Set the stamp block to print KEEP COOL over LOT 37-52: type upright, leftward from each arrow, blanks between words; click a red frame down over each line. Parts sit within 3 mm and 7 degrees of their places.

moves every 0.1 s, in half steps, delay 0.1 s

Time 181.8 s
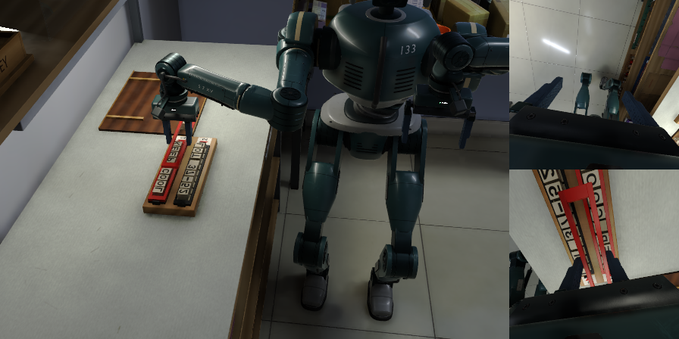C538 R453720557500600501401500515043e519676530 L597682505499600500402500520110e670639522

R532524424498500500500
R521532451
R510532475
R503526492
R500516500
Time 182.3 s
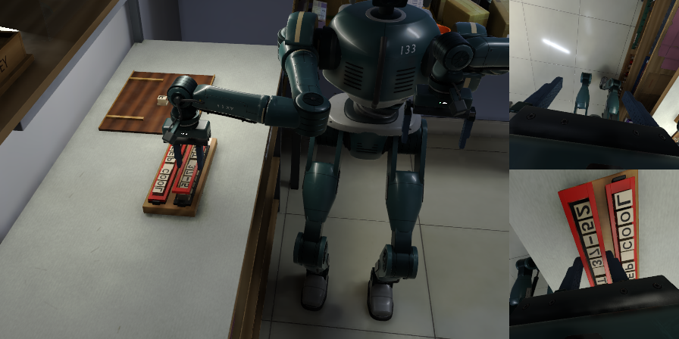C538 R459727543500600500401500515043e533679530 L597682505499600500402500520110e670639522

hold
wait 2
R498502500
R496506499
R498510500
R500512500
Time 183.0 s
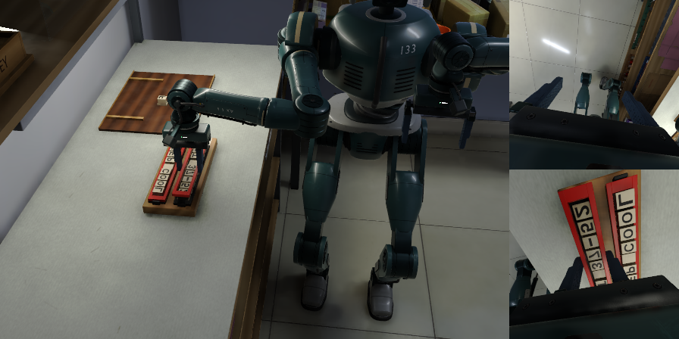C538 R459729543500600500401500515043e533681530 L597682505499600500402499520110e670639522

R500516500
R500518500
hold
hold
R500500500
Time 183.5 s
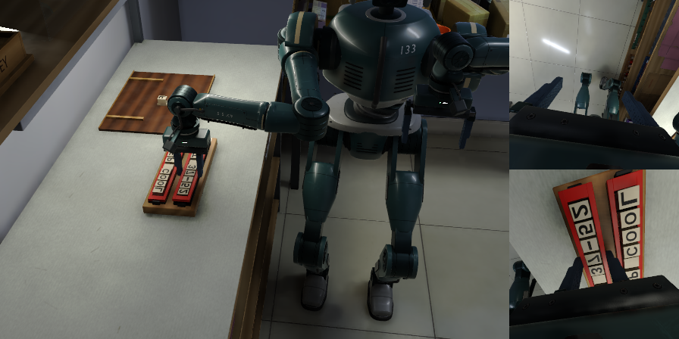C538 R459733543500600500401500515043e533683530 L597682505499600500402499520110e670639522

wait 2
R500506502
R502512502
R502520502
R500524500
R500534500
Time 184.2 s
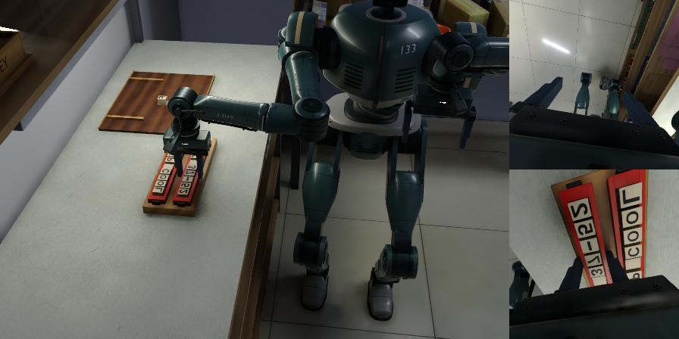C538 R459734543500600500401500515043e533684530 L597682505499600500402499520110e670639522

R500540500
R500540500
R500536500
R500524500
R500510500
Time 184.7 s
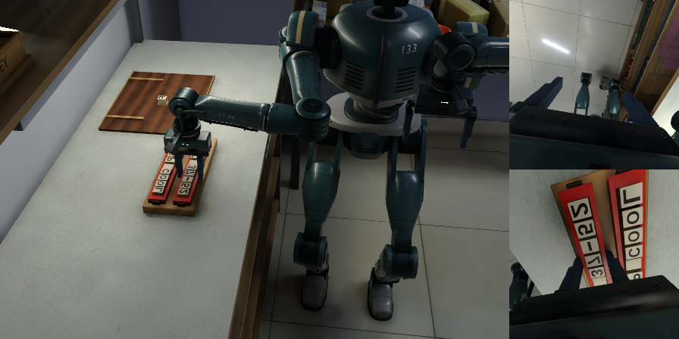C538 R459735543499600499401499515043e533684530 L598683505499600500402499520110e670639522

R500508500
hold
hold
hold
R500500500
R500494500
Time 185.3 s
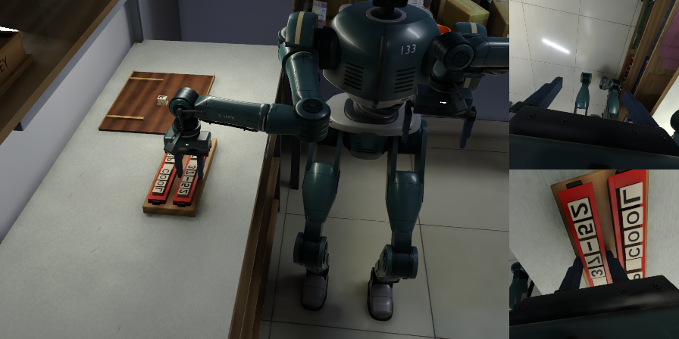C538 R459735543499600499401499515043e533684530 L597682505499600500402499520110e670639522

R500492500
hold
hold
hold
R500498500
R500502500502500500517
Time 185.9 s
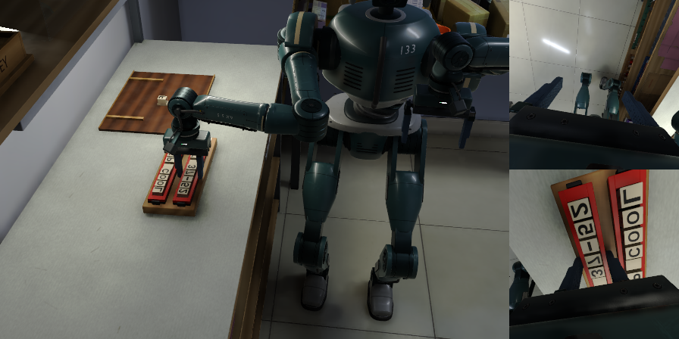C538 R459735543500600499401500515043e533684530 L597682505499600500402500520110e670639522

hold
hold
R500502502
R500500502
R500488500
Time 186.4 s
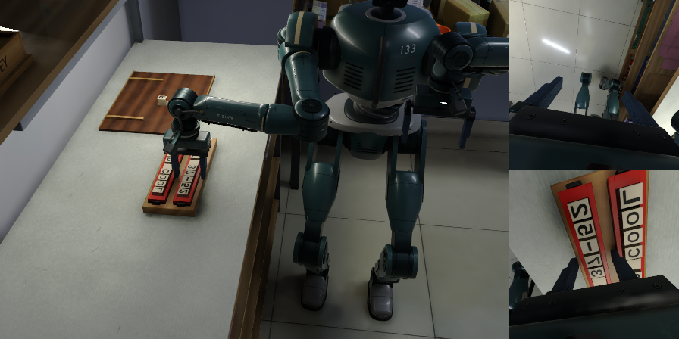C538 R459735543500600500401500515060e533684530 L597682505499600500402499520110e670639522

R500472500
R500456500
R500444502500500500515
R492426499
R484414497500500500528
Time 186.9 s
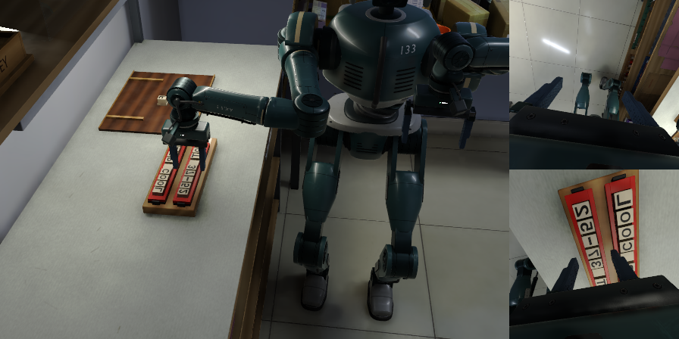C538 R459726543500600500401500515062e532679530 L597682505499600500402499520110e670639522

R475406494
R469410492500500500520e465436504
R469426492e466442506
R475446494e474450508
R487472496e491472505
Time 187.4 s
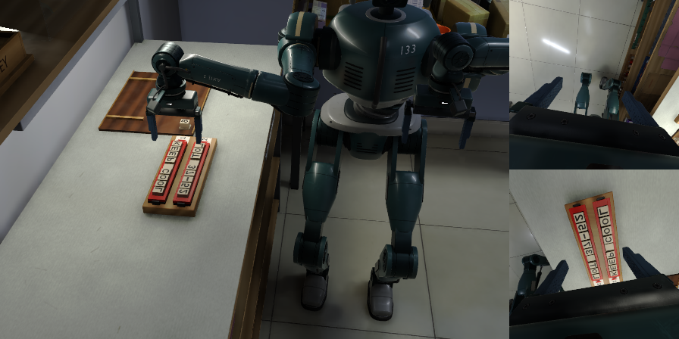C538 R452703541500600500401500515100e524665530 L597682505499600500402499520110e670639522

Re500488502
hold
hold
hold
hold
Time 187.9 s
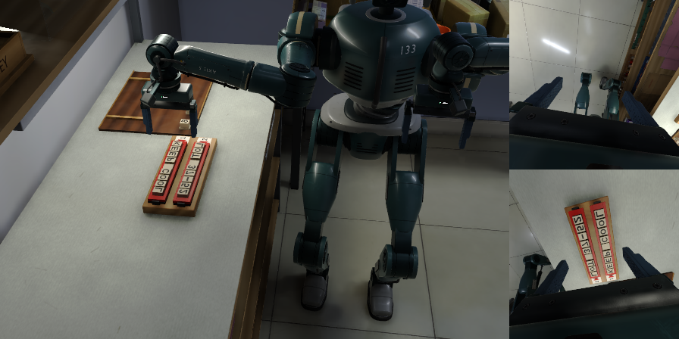C538 R450700540500600500401500515100e523661531 L597682505499600500402499520110e670639522

hold
hold
hold
hold
hold
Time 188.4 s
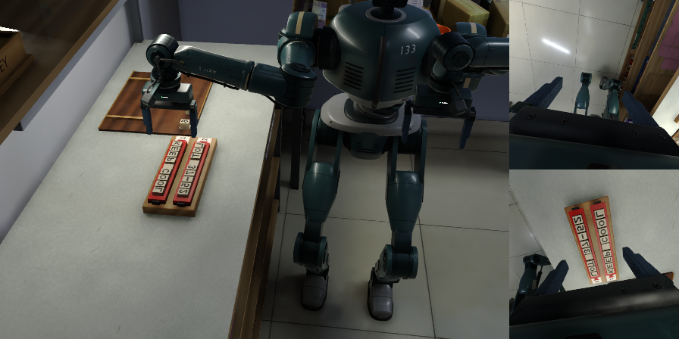C538 R450700540500600500401500515100e523661531 L597682505499600500402499520110e670639522

done
